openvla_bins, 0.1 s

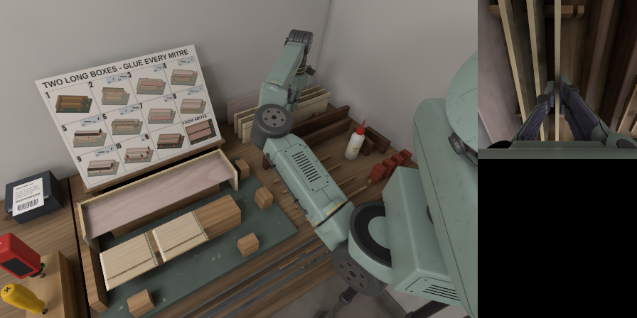R 198 -203 1029, 1 70 72, 49 62 -61, 7. Base. Camera 693, -1 -70 -71

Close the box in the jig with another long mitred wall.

128 122 122 128 128 128 0 128 128 128
